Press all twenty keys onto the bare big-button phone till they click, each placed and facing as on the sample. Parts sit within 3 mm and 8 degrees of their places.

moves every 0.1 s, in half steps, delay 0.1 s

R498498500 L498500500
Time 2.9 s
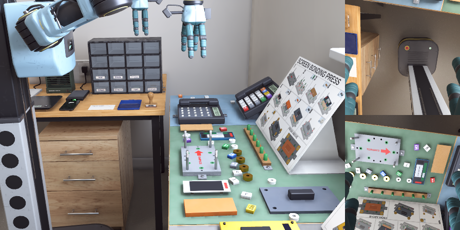C519 R516542524500600500487500599112t519434631i519566631m481566631r481434631e462499471 L468535614500600500513500401112t519566631i519434631m481434631r481566631e423495674

B503501500
B511503500
R498500500 B522506500
B532508500
B541510499
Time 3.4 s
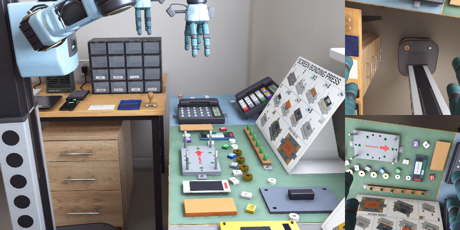C519 R522541527500600500487500599112t519434631i519566631m481566631r481434631e469499474 L475535617500600500513500401112t519566631i519434631m481434631r481566631e430495677

B548512499
B553514499
L496498499 B555514500
B554514500
R496498499 B550513500
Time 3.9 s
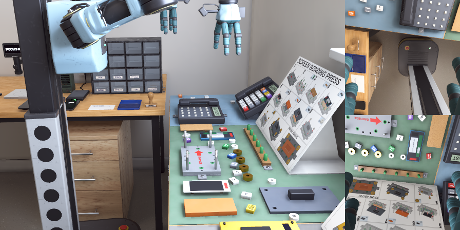C519 R548542537500600500487500599112t519434631i519566631m481566631r481434631e494499484 L501535627500600500513500401112t519566631i519434631m481434631r481566631e456495687

B544512499
B536509500
B527507500
B516504500
hold
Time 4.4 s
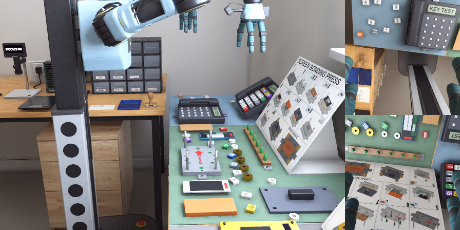C519 R565542544500600500487500599112t519434631i519566631m481566631r481434631e510499490 L518535634500600500513500401112t519566631i519434631m481434631r481566631e472494694

hold
hold
hold
hold
hold
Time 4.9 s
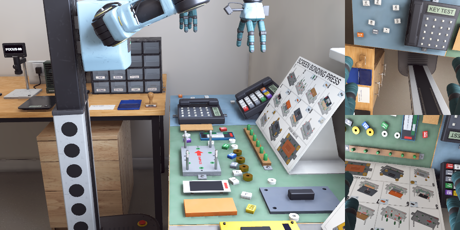C519 R564542543500600500487500599112t519434631i519566631m481566631r481434631e510499490 L517535633500600500513500401112t519566631i519434631m481434631r481566631e472495693

hold
hold
hold
hold
hold
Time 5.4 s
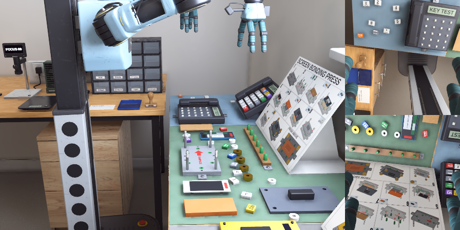C519 R564542544500600500487500599112t519434631i519566631m481566631r481434631e510499490 L517535633500600500513500401112t519566631i519434631m481434631r481566631e472495693

L507550511503466493500t500497500i500504500m500504500r500496500
L513598520505430487500t500488500i500512500m500512500r500488500
L517640529508402482500t500488500i500512500m500512500r500488500
L515652529510392481500t500489500i500511500m500511500r500489500e507534511
L514656527512390481500t500489500i500511500m500511500r500489500e522530499
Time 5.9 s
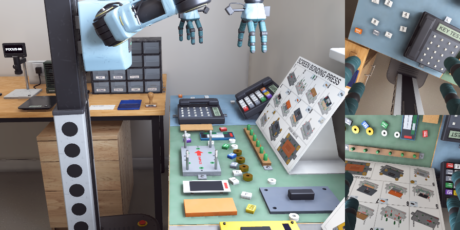C519 R564542544500600500487500599112t519434631i519566631m481566631r481434631e511499490 L520554637506600505554501416092t519554631i519446631m481446631r481554631e472500696

L514658524515390484500t500489500i500511500m500511500r500489500e540528487
L513658520517392486500t500489500i500511500m500511500r500489500e559530472
L512658518520392489500t500489500i500511500m500511500r500489500
L514658515521396491500t500489500i500511500m500511500r500489500
L513656513519402494500t500488500i500511500m500511500r500489500
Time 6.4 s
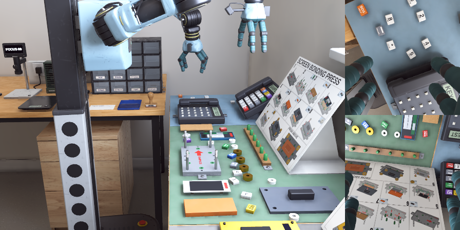C519 R564542544500600500487500599112t519434631i519566631m481566631r481434631e511499490 L524586642504597522597501477060t519537631i519461631m481461631r481539631e483506691

L510648510518420496500t500488500i500512500m500512500r500488500
L506630507512440497500t500488500i500512500m500512500r500488500
L501588504508464498500t500494500i500512500m500512500r500488500
L498546502t500494500i500506500m500506500r500494500
Lt500499499i500503499m500503499r500497499
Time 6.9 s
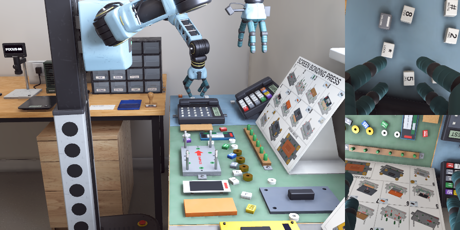C519 R564542544500600500487500599112t519434631i519566631m481566631r481434631e510499490 L525609644494595530598501518031t519523631i519476632m481476632r481524632e493518683

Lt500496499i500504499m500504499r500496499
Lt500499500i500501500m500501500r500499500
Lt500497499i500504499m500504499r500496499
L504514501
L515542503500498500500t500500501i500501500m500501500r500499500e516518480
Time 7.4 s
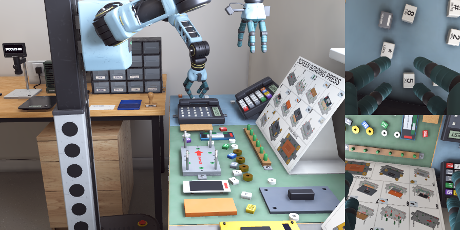C519 R564542544500600500487500599112t519434631i519566631m481566631r481434631e510499490 L525609644494595530598500518025t519520631i519479631m481479631r481521631e493518683

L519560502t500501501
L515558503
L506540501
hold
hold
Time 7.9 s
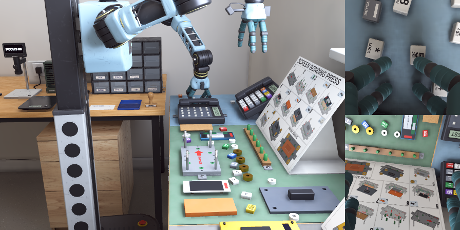C519 R564542544500600500487500599112t519434631i519566631m481566631r481434631e510500491 L528619644494595530598500519025t519520631i519479631m481479631r481520631e496522679

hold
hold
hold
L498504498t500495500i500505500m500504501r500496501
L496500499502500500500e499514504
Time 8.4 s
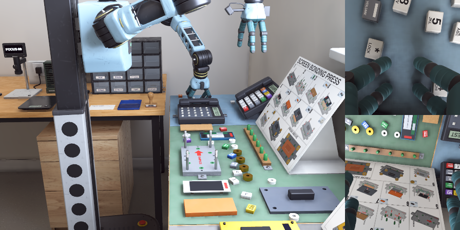C519 R564542544500600500487500599112t519434631i519566631m481566631r481434631e511500491 L528619644494595530598500519023t519520631i519480631m481480631r481520631e496522679

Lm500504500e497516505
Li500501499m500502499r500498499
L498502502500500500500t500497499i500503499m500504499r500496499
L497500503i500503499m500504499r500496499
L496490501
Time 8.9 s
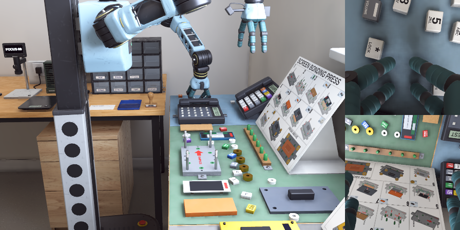C519 R564542544500600500487500599112t519434631i519566631m481566631r481434631e510500491 L528619644494595530598500519012t519514631i519485630m481484631r481517631e495524680

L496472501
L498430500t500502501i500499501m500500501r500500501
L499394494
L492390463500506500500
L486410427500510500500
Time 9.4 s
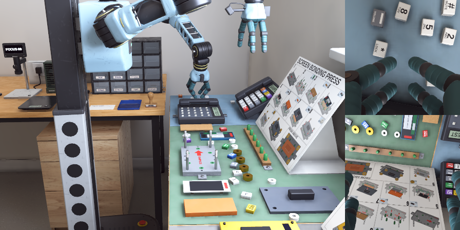C519 R564542544500600500487500599112t519434631i519566631m481566631r481434631e510500491 L528605643495595530598499519014t519515631i519485631m481485631r481515631e493518683

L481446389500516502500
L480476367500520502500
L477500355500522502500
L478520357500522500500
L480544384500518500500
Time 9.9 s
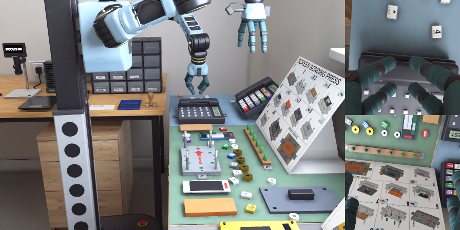C519 R564542543500600500487500599112t519434631i519566631m481566631r481434631e510500491 L524600618498595531600500505014t519515631i519485631m481485631r481515631e503517667

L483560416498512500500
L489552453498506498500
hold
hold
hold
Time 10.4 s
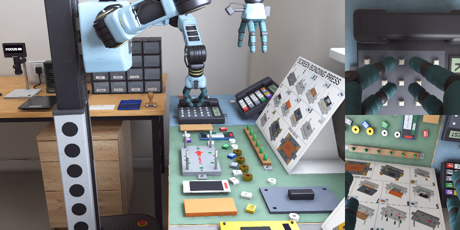C519 R564542543500600500487500599112t519434631i519566631m481566631r481434631e510500491 L522608606500595531600500500014t519515631i519485631m481485631r481515631e506523657

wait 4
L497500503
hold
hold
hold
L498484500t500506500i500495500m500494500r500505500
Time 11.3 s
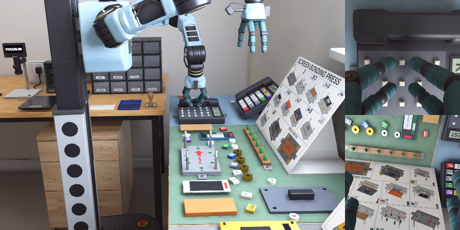C519 R564542543500600500487500599112t519434631i519566631m481566631r481434631e510500491 L522608607500595531600500500014t519515631i519485631m481485631r481515631e506523657

L500472508502506500500t500509500i500492500m500491500r500508500
L509460541500530500500i500492500
L521460583500560500500t500504500
L531468620500584500500
L535480638500598502500e432458624
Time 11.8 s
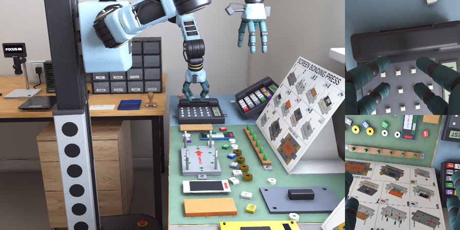C519 R564542543500600500487500599112t519434631i519566631m481566631r481434631e510500491 L525602614506595530598499481030t519524631i519477631m481477631r481523632e504519662

L536492641500602502500e419466621
L536498640500604500500e403480623
L533500636500606500500e383514627
L533502634502606500500e370542622
L528518633502604498500e369558602
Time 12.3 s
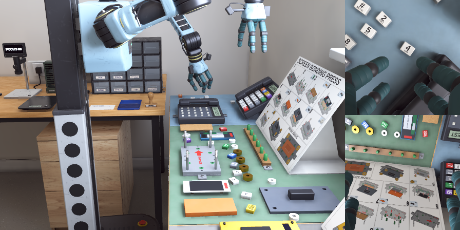C519 R564542543500600500487500599112t519434631i519566631m481566631r481434631e510500491 L533601642524596517561499421031t519524631i519476631m481476631r481523632e487513688

L527536629503596497500e387552573
L521566602502576498500e428550543
L514586569502554498500e467548516
L506572536e491534504
L501544514502514500500e502518500
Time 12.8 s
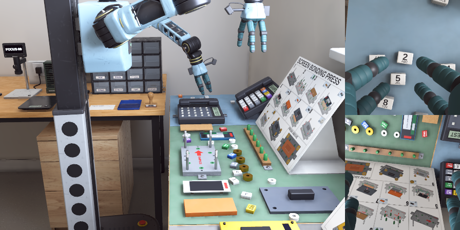C519 R564542544500600500487500599112t519434631i519566631m481566631r481434631e510500491 L538613663530595502508499400031t519524631i519476631m481476631r481523632e467525703

Le502508500
hold
hold
hold
hold
hold
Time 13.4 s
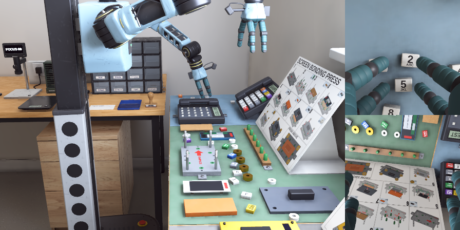C519 R564542544500600500487500599112t519434631i519566631m481566631r481434631e510500491 L538615664531595502506500400031t519524631i519476631m481476631r481523632e467526703

L499498496
hold
L499498496
hold
hold
Re502492500 L498514498500498498500e511498495
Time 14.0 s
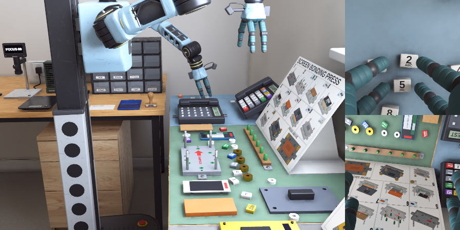C519 R564542544500600500487500599112t519434631i519566631m481566631r481434631e510500491 L539615663530595502506500400031t519524631i519476631m481476631r481523632e468526703

L496526499500496498500
L496526499
L496518499500496500500
hold
hold
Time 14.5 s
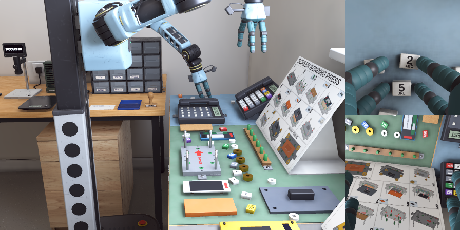C519 R564542544500600500487500599112t519434631i519566631m481566631r481434631e511499490 L538619663531595502508500400031t519524631i519476631m481476631r481523631e469527702

Lm500501500r500501500
hold
L498502500t500495500i500505500m500505500r500495500
L498500502500500498500r500495500
Lt500495500i500505500m500505500
Lt500498499i500503499m500503499r500497499
L498500500500500500500t500497499i500504499m500504499r500496499
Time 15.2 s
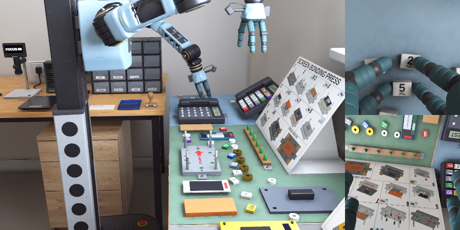C519 R564542544500600500487500599112t519434631i519566631m481566631r481434631e511499490 L538619664531595502508500400021t519519631i519481631m481479631r481519631e469527702

Lt500499500i500501500m500503500r500498500
L498492498t500500501m500504500
L498482498t500501500
L495454489t500501500m500504500
L493416469500502500500m500504500
L485396436
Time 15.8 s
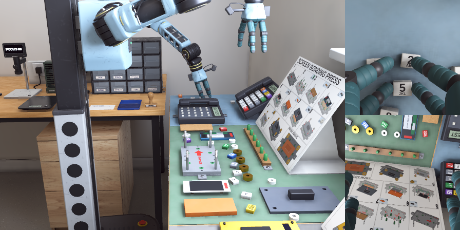C519 R564542544500600500487500599112t519434631i519566631m481566631r481434631e510499490 L538616663531595502508500400019t519518631i519482631m481481631r481520631e468526702

L479404400500504500500r500497499e527468486
L473432371500506500500m500504499
L470460351r500496499
L468480343500506500500
L466494342500506500500m500504498
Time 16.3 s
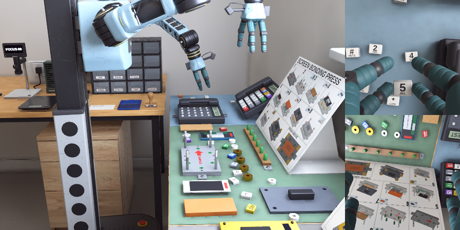C519 R564542544500600500487500599112t519434631i519566631m481566631r481434631e511499491 L534600641531595502505500400020t519518631i519482631m481481632r481520631e477521697

L466502342500508500500r500495499e607504410
L466512342e604514398
L470528357498506500500e592522393
L473550383
L482554422498504500500r500495498
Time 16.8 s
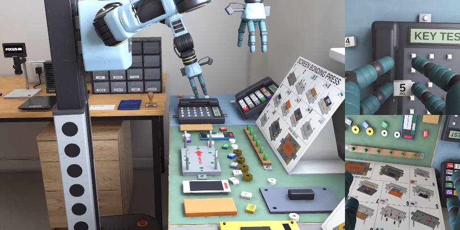C519 R564542543500600500487500599112t519434631i519566631m481566631r481434631e510499491 L528602610531595501501501400020t519518631i519482631m481481631r481519632e497524677

L489540459r500494498
Lm500505498
hold
hold
hold
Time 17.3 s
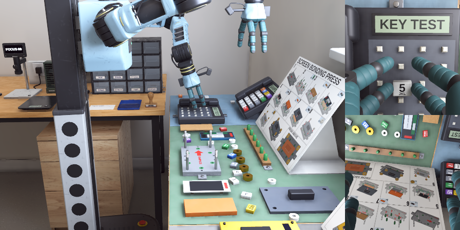C519 R564542544500600500487500599112t519434631i519566631m481566631r481434631e510499490 L526608602531595500500500400020t519518631i519482631m481481631r481519631e500527672

hold
hold
L498498502r500494498
L499498504m500506499
hold
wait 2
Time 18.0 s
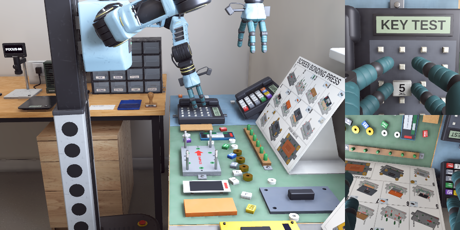C519 R564542543500600500487500599112t519434631i519566631m481566631r481434631e510499490 L526608603531595500500500400020t519518631i519482631m481481631r481518631e500527673

Lm500507498
Lr500494498
L498500500
L496506499500500498500
L496512499
L496516499r500493498
L498514500500500498500m500508497
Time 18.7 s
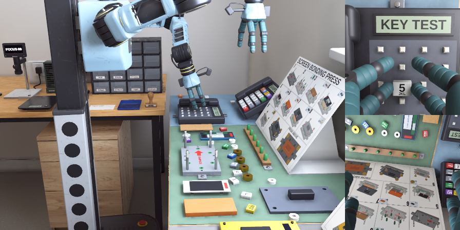C519 R564542543500600500487500599112t519434631i519566631m481566631r481434631e510499490 L526609603532595500500500400020t519518631i519482631m481481631r481518631e500528673

L498510500
hold
hold
Lm500508498
hold
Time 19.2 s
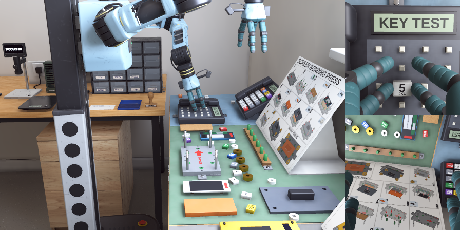C519 R564542544500600500487500599112t519434631i519566631m481566631r481434631e510499491 L526611602532595500500500400020t519518631i519482631m481481631r481518631e500529672

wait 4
Lm500509497
hold
hold
Lt500505500i500494500m500503498r500499499
L496500499m500502498r500500499
Lm500501498r500501499
Lt500502500m500501499r500501499
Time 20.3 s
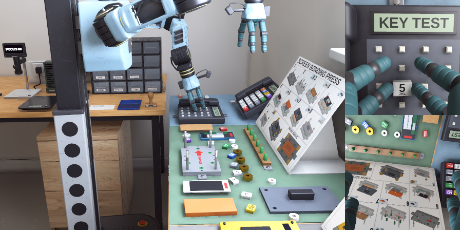C519 R564542544500600500487500599112t519434631i519566631m481566631r481434631e510499490 L526611602532595500500500400029t519523631i519477631m481480630r481519631e500529672

Lm500500499
L498496500r500503500
L498486500m500499500r500503501
L505474493500498500500r500503501
L528472459500492500500m500498501
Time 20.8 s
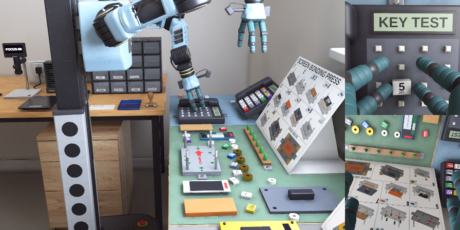C519 R564542543500600500487500599112t519434631i519566631m481566631r481434631e510499490 L526610602532595500500500400031t519523631i519476631m481479630r481522631e500528672

L553476418500484500500
L574486385500478500500m500498501
L582494366500476502500m500498501
L583502362500476500500
L580514367498476500500
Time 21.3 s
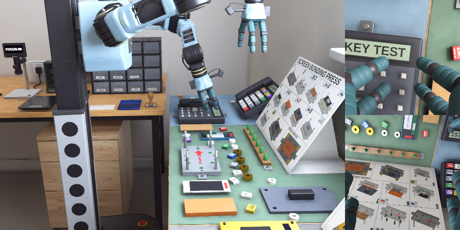C519 R565542543500600500487500599112t519434631i519566631m481566631r481434631e510499491 L540607581530595505514501401031t519523631i519476631m481477631r481523631e507531650

L567536388498480498500
L551554417498484498500
L528548453
L514528478
L503510495
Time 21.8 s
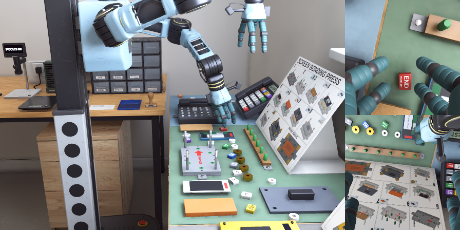C519 R564542543500600500487500599112t519434631i519566631m481566631r481434631e510499491 L550615565529595508524501403031t519523631i519476631m481477631r481523631e506539628

hold
hold
hold
L498514500t500498499i500503499m500504499r500497499
L500526502500498498500
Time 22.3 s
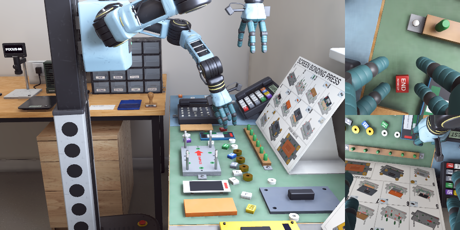C519 R564542543500600500487500599112t519434631i519566631m481566631r481434631e510499491 L550616565530595508524500403030t519523631i519477631m481477631r481523631e506539628

L498526502i500502500m500503500r500498500
L498516502t500499500i500502500m500502500r500498500
hold
Lm500502500r500498500
Lt500499500i500501500
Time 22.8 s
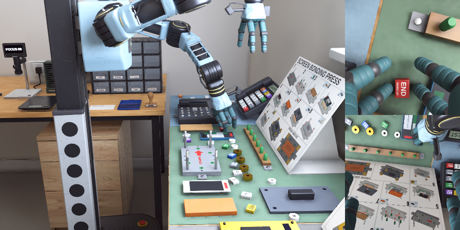C519 R564542543500600500487500599112t519434631i519566631m481566631r481434631e510499491 L550619565530595508525500403026t519521630i519479630m481480631r481520631e505541627

Li500501500
Lt500499500i500501500
L498500500t500499500i500501500r500498500
Lt500499500i500501500
L498500502500502500500t500499500i500501500m500503500
Lt500499500i500501500
Lt500499500i500501500r500499500
L498494500t500499500i500501500
L498482500t500499500i500501500m500502499r500498500
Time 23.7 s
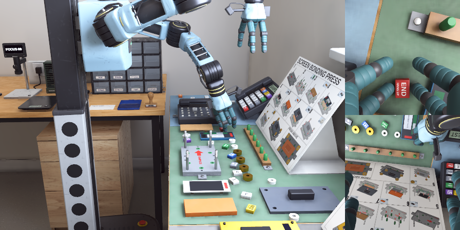C519 R564542543500600500487500599112t519434631i519566631m481566631r481434631e510499491 L550619565530595508524500403021t519519630i519482630m481482631r481518630e505541627

L486460509500488500500t500499500i500501500
L463434525500466500500t500499500i500501500
L435428546500438500500t500497501i500503501m500502501r500498501
L411442559500416500500t500499500i500502500m500501500r500498500
L395466569500400500500m500502500r500497500
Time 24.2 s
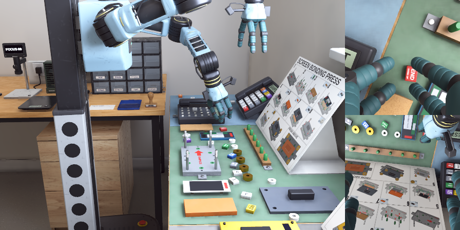C519 R564542543500600500487500599112t519434631i519566631m481566631r481434631e510499491 L542608570528595515549499413016t519516631i519484631m481484630r481516631e507535633

L385486573502392500500t500499500i500502500m500501500
L382496574502390502500t500498500i500502499m500502500r500497499
L379498573502388502500t500500501i500501500m500501500r500499500
L384502567502394502500t500499500i500502500m500502500r500498500
L396508558502406502500i500501500m500501500r500499500
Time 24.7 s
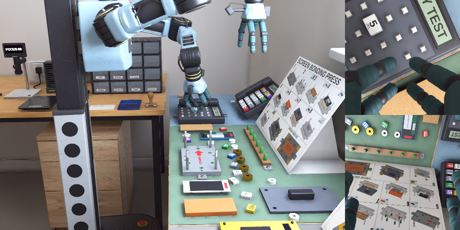C519 R564542543500600500487500599112t519434631i519566631m481566631r481434631e510499491 L519607585511595529595499469014t519516631i519486630m481486630r481513630e507539644

L422510544502430502500i500499501m500499501r500502501
L453508527502458502500
hold
hold
Lr500501500
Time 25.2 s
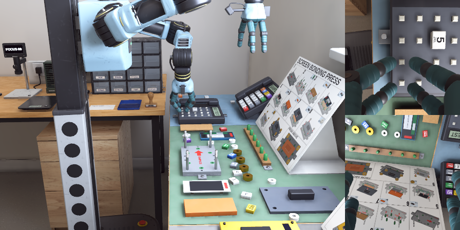C519 R564542543500600500487500599112t519434631i519566631m481566631r481434631e510499491 L509608590501595532600499500014t519515631i519485631m481485631r481514631e505543648

L498500500
L498498500t500506501i500494500m500494500r500506500
L498486500t500506500e503486497
L503474497502506500500e509466494
L536476479500534500500i500498500e515446474
L573486461500568502500e515448456
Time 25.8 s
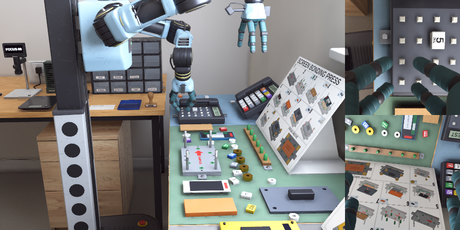C519 R564542543500600500487500599112t519434631i519566631m481566631r481434631e510499490 L509606590501595532600500499025t519521631i519480631m481480631r481520631e506539647

L602494442498596502500e510460446
L614498435498608500500
L617498430498612498500
L617500430498612498500e500492455
L615510429498612498500e497506458
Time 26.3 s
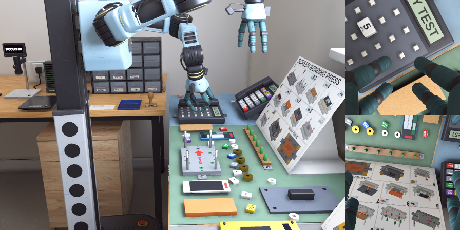C519 R564542543500600500487500599112t519434631i519566631m481566631r481434631e510499490 L528605579516595526583501444025t519521631i519480631m481480631r481520631e508533638

L609526430498606498500
L586550444498586498500
L557570462497560497500
L529570481497534497500
L511558493
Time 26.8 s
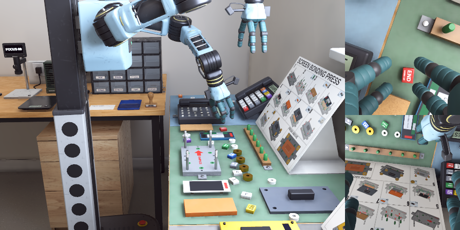C519 R564542543500600500487500599112t519434631i519566631m481566631r481434631e510499490 L549613565528595510528501404025t519521631i519480631m481480631r481521631e506538627

L502534500
hold
hold
hold
Lt500496500i500505500m500505500r500495500
